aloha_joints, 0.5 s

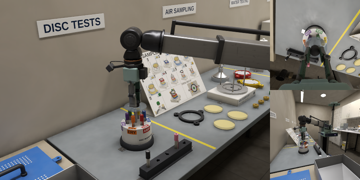R joints 52 98 154 154 0 -98 -168, 513 -603 171, 0 0 -100, -91 -42 0, 29. Torso joints 582. Base. Camera 1108 55 554, -63 -69 -36, -73 68 -4
[0.916, 1.711, 0.154, 0.154, -0.001, -1.713, -2.924, 0.30, 0.582, 0.000, 0.000, 0.000]

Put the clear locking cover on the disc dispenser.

[0.916, 1.695, 0.153, 0.153, -0.001, -1.697, -2.923, 0.00, 0.582, 0.000, 0.000, 0.000]
